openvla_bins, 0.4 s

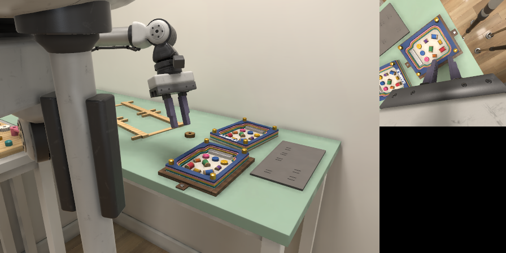R -24 -12 743, 21 98 2, -82 19 -53, 26. Base. Camera 371, 1 -94 -35

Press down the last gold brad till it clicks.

131 126 134 128 114 123 60 128 128 128
